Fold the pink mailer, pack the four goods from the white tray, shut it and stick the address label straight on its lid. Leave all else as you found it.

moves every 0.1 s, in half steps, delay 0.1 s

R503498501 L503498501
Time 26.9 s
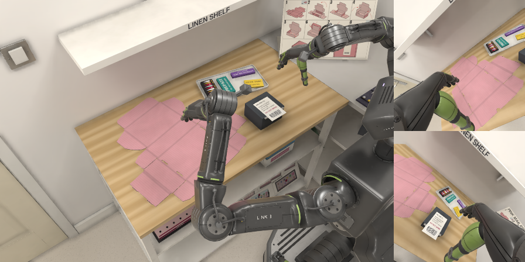C550 R573697475500600500440500580096t515488623i521606624m504606625r487607622l472604602e656668488 L495700422500600501560501420096t515512623i521394624m504394625r487393622l472396602e498696341

B500503500
B499510499
R501498497 L501498497 B497520499
B496530498
B495538498
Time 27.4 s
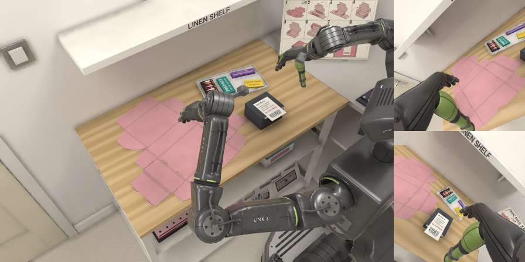C550 R570697473500600500440500580096t515488623i521606624m504606625r487607622l472604602e653668485 L492700419500600500560500420096t515512623i521394624m504394625r487393622l472396602e495696338

B494546498
B494552497
B493557497
B493561497
B493562497
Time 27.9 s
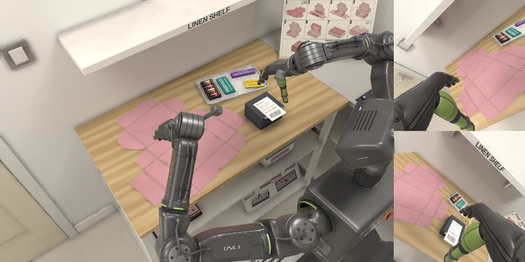C550 R551697454500600500441500581096t515488623i521606624m504606625r487607622l472604602e635668467 L472700401500600500559501419096t515512623i521394624m504394625r487393622l472396602e476696322

B493561496
B492560496
B493556497
B494552497
B495545498
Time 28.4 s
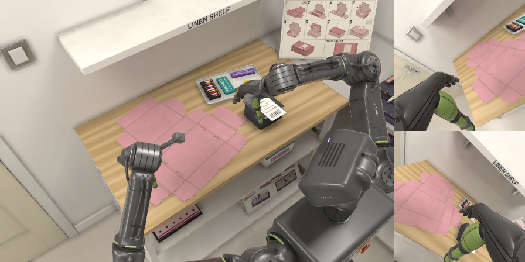C550 R528697432500600501442500582096t515488623i521606624m504606625r487607622l472604602e613668445 L448700380500600501558501418096t515512623i521394624m504394625r487393622l472396602e452696301

B495537498
B496528499
B498518499
B499508499
hold
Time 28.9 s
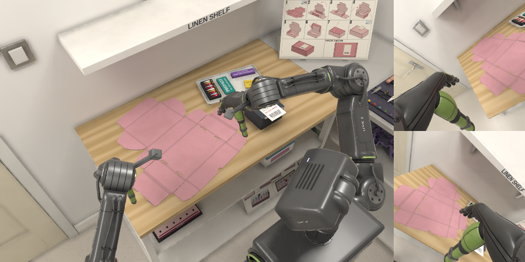C550 R517697421500600501443500582096t515488623i521606624m504606625r487607622l472604602e600668432 L437700370500600501557501418096t515512623i521394624m504394625r487393622l472396602e438695290

hold
hold
hold
L499498498
R502492499e500494500 L502490499e500494500
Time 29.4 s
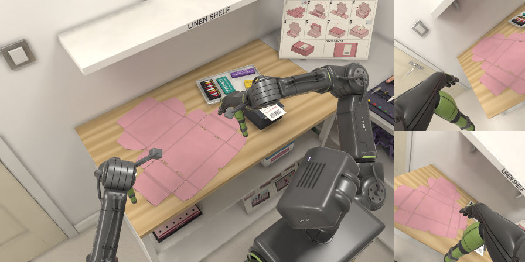C550 R517697422500600500443500582096t515488623i521606624m504606625r487607622l472604602e600668432 L437700370500600501557501418096t515512623i521394624m504394625r487393622l472396602e438696290

R505480502e502482499 L504478500e500480500
R504464500e502468499 L504462500e500466500
R504450499e499458498 L504450500e500458504
R502448499e497456499 L504448499e500456504
R502454499e500458500 L502454499e500458500
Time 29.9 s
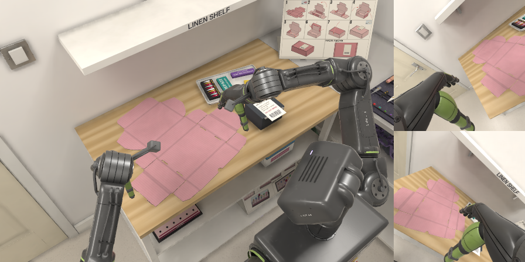C550 R517688422500600500443500582096t515488623i521606624m504606625r487607622l472604602e600662431 L437691370500600501557501418096t515512623i521394624m504394625r487393622l472396602e438689290

R502458499e500460500 L503456501e500458500
R504458500e500460500 L504458500e500460500
R504458500e500460500 L504458500e500460500
R504460500e501460502 L504460499e499462498
R504460499e501458502 L504458499e499460498
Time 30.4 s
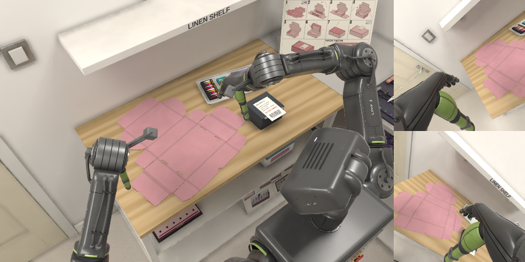C550 R517677422500600500443500582096t515488623i521606624m504606625r487607622l472604602e600651431 L437680371500600501557501418096t515512623i521394624m504394625r487393622l472396602e438678290

R504464499e501458502 L504462499e500460496
R504476499e501470502 L503474501e500470496
hold
L504496499
hold
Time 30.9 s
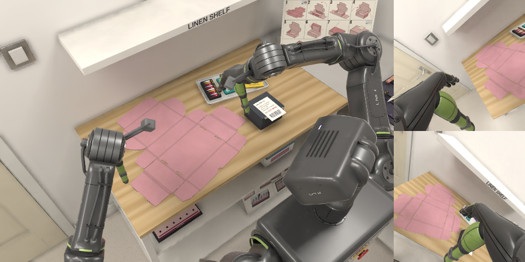C550 R517672422500600500443500582096t515488623i521606624m504606625r487607622l472604602e600642432 L437674371500600501557501418096t515512623i521394624m504394625r487393622l472396602e438670290

hold
hold
R500534534497498499500 L504544528497496499500
R497570570497494497500 L504592556494492496500
R496590589494492496500 L504614571493490494500
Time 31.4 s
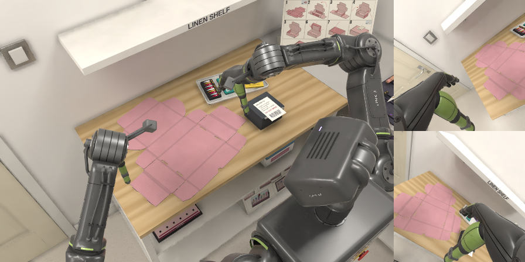C550 R517676426501600499442501581096t515488623i521606624m504606625r487607622l472604602e600644433 L437681374501600499559499419096t515512623i521394624m504394625r487393622l472396602e437671291

R495588588495492498500 L504610573494490496500
R495586581497494497500e514552525 L504610567494492496500e492522546
R496584579497494497500e510548520 L505610564494492496500e496522551
R498584578497492497500e507550519 L505608562496490495500
R496586581497492497500 L504610567496490495500
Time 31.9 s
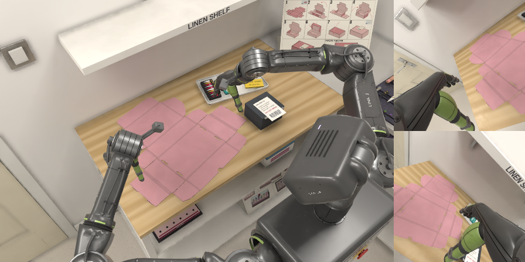C550 R514700449505600495436507577096t515488623i521606624m504606625r487607622l472604602e604660441 L438711393506600493565491425096t515512623i521394624m504394625r487393622l472396602e435677303

R495584583497494497500 L502610568496490495500
R495586583497494497500 L504610567494490496500
R495586581497492497500 L504610567495490498500
R496584581497492497500 L504602561497490497500
R496584579497494497500e467542504 L503562535
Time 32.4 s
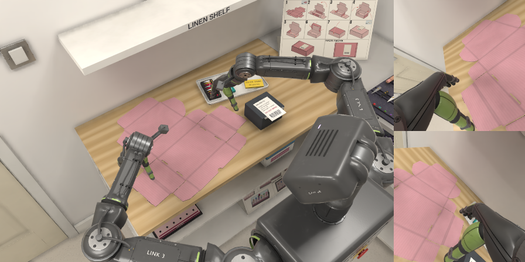C550 R512723471509599491431513571096t515488623i521606624m504606625r487607622l472604602e601674445 L438741411512599488571483432096t515512623i521394624m504394625r487393622l472396602e437688322

R494584579497494499500 L501518513500498500500e505502519
R494582579497494499500 Le501496504
R495578572497494497500
R496546544
R497518514 L501502497
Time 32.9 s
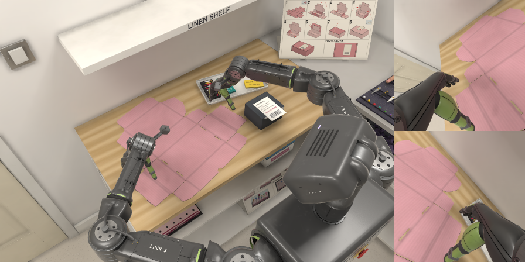C550 R510746492513598487428518567096t515488623i521606624m504606625r487607622l472604602e590687445 L438746415513598488572483433096t515512623i521394624m504394625r487393622l472396602e438691327

hold
R501494497
hold
hold
R501496497 L502496499
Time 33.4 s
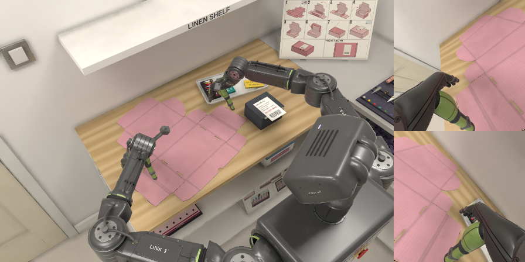C550 R510746493513598488428517567096t515488623i521606624m504606625r487607622l472604602e588688445 L438746414513599488572483433096t515512623i521394624m504394625r487393622l472396602e438691327

hold
L502494499
hold
hold
hold
R480516482510520481500 L497538499500498500500
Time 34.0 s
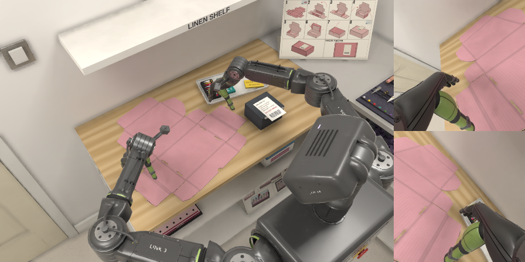C550 R510746493513598488428517567096t515488623i521606624m504606625r487607622l472604602e588688445 L438746415513598488572483433096t515512623i521394624m504394625r487393622l472396602e438691327

R464536467520538467500 L493574498500496500500
R463540469519534471500 L492572497
R481536484511520483500 L495540498
R497534493504508494500 L502514499e501502504
R507532495 L506502498
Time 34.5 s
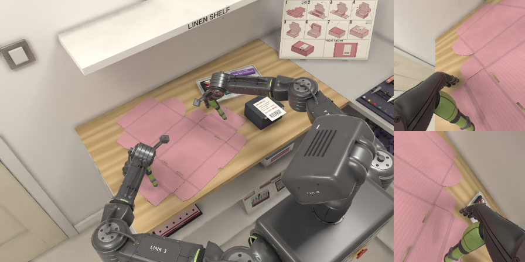C550 R504754488529596494448521583096t515488623i521606624m504606625r487607622l472604602e573689440 L436759415513598488573482434096t515512623i521394624m504394625r487393622l472396602e439697328

R515520490 L511502494
R522508479 L515502488
R527500469 L517502483
R530498461499500503500e542484514 L519502478e498502494
R532498454497500503500 L518502474499504498500m500503501
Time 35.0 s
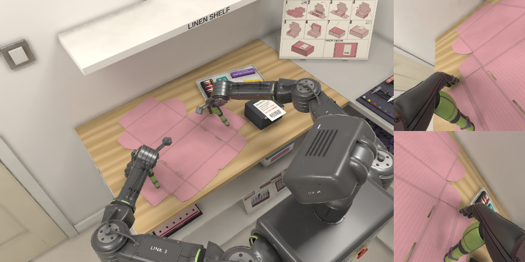C550 R508759484529596494449520584096t515488623i521606624m504607625r487607622l472604602e578690442 L438759413512599489574484434096t515512623i521394624m504391625r487393622l472396602e438697326

R532498449498502505500 L515500466499506498500m500504501
R534498442496500506500 L512500459497508499500
R533498436494500507500 L510500453497510499500m500504501
R533500430495500508500i500498501e552494506 L506500448497512499500
R535500423495500510500e549496505 L505500445499514498500m500503501
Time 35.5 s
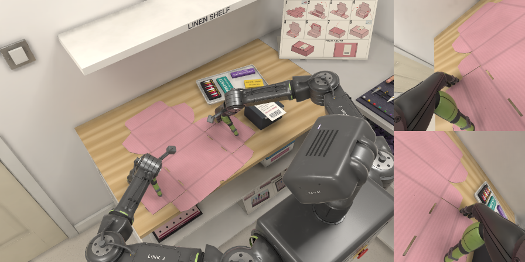C550 R517759470524597492448519583096t515488623i521607624m504606625r487607622l472604602e592687445 L442760404511599488570484430096t515512623i521394624m504393625r487393622l472396602e436696318

R538500415493502511500e550496502 L502500437499516498500m500503501
R540502408492502512500 L500500434497518499500
R541502401492500512500 L498500428497518499500
R540502403492500512500 L499500430499518498500
R526502439495500508500i500501500m500498501 L500500455499512498500
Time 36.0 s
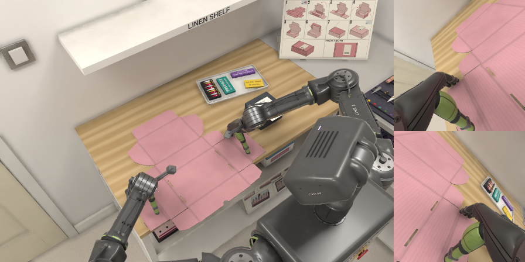C550 R526760447513598488447517583096t515488623i521605624m504608625r487607622l472604602e607687446 L442760388510599486558483420096t515512623i521394624m505395626r487393622l472396602e435695301

R510502477m500497501 L500500483m499501500e501490485
hold
L500500500498500501500
R501502497497500499500
Lm499499500
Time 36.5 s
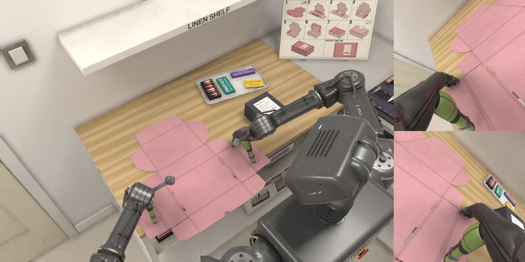C550 R529760439508599487446516583096t515488623i521605625m504606625r487607622l472604602e610688446 L442760382509599486553483417096t515512623i521394624m504396625r487393622l472396602e435694295

R500496500m501498501 L500494500m499499500
R496474506 L496472506m499499500
R492446512 L492444514m500499500
R493430511m500500499e504460499 L495428510
R500430506m500501499e503462497 L500430504
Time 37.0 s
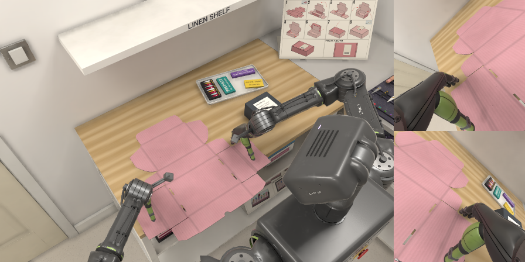C550 R528754440509599486446517583096t515488623i521605625m504605626r487607622l472604602e611685446 L441754383509599486554483417096t515512623i521394624m503394625r487393622l472396602e435692295

R503454501m500502499e506476498 L501454502
hold
hold
R500500500
B499500500
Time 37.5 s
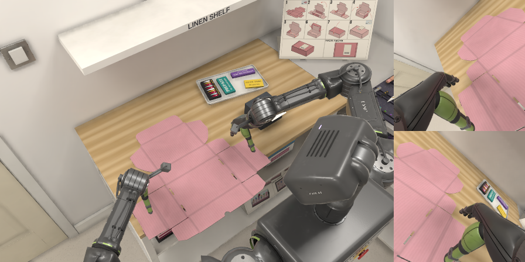C550 R528745441509599486446517583096t515488623i521605625m504606625r487607622l472604602e611680446 L440745384509599486554483417096t515512623i521394624m504394625r487393622l472396602e435689295

B492504500
B479510500
B465517499
B456521499
B453523499
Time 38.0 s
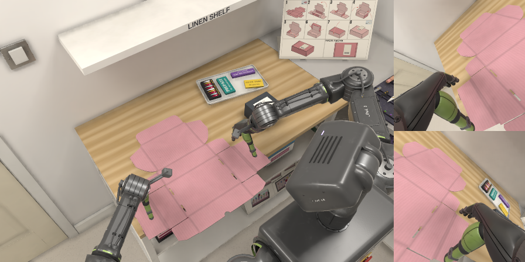C550 R530746434509598485446518582096t515488623i521605625m504606625r487607622l472604602e613680437 L442745377509598485553482417096t515512623i521394624m504394625r487393622l472396602e437689286

L499498498 B458520500
B468515499
B483508500
hold
hold
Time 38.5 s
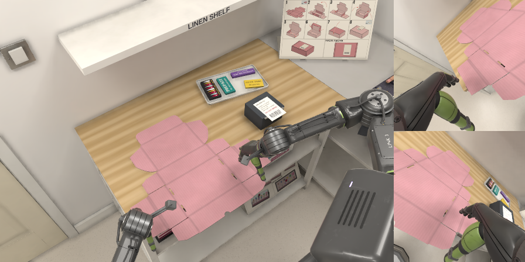C550 R533744410509599486446517583096t515488623i521605625m504606625r487607622l472604602e617680416 L446745354509599486553484417096t515512623i521394624m504394625r487393622l472396602e440689266

hold
hold
hold
hold
hold
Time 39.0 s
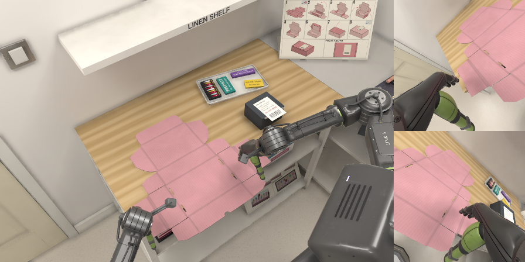C550 R533745412509599485446517583096t515488623i521605625m504606625r487607622l472604602e616680416 L445745355509599485553483417096t515512623i521394624m504394625r487393622l472396602e440689266

hold
hold
R494498496503500501500 L497496508500498496500t500499501i500501501m500501500r500501500l500501500
R455500478514498510500 L476484554510488475500t500489501i500512501m500512500r500512500l500509505
R412508461528496517500 L450474605518478452500t500487501i500512501l500508504
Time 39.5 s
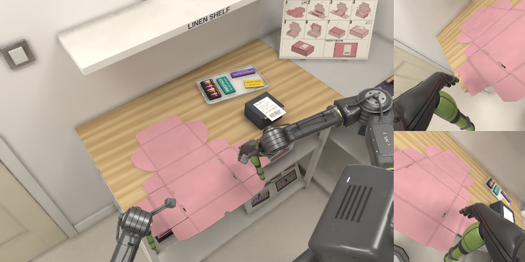C550 R532745412509599486446516583096t515488623i521605625m504606625r487607622l472604602e616680416 L445745356510598486554482417096t515512623i521395624m504394625r487393622l472396602e440689267

R406524456534496521500 L440474623520472441500t500486501i500513500m500511500r500512500
R426540462534498521500e410536494 L443482620520470441500i500512500m500512500r500512500l501510504
R455554466529500521500e430546490 L456486609521468443500i500505500m500511500r500511500l500506502e515524595
R479562472526500518500e446558488 L466490596522466445500t500498498i500506500m500505500r500505500l500506501
R495548481526500518500e467550491 L474492585522466447500t500500499i500501500r500503500l500504500
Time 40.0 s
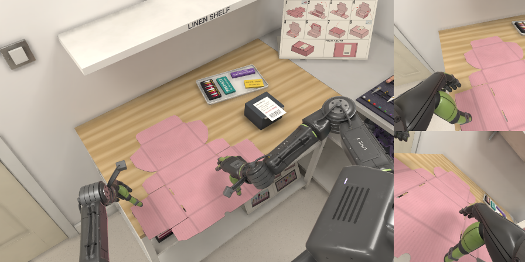C550 R512754403492599513445484582096t515488623i521604625m504607625r487607622l472604602e593688415 L432739386557581510560467427067t515496625i521414625m504413626r488413622l473411609e441695289

R504534488526500518500 L482504571521466449500t500493500i500507500m500502499r500502500l499501499
R507522491523500517500 L490506559522464451500t500495500i500502500m500503500l499497499
R507520491523498517500 L498508550520462452500t500492500i500504500l499497498
R505522496525498516500 L505520541519462450500t501483499i500508500m500506500l499497498
R504522499523500517500e481532488 L509528535521460449500t500499500i500499500m501500500l499497498
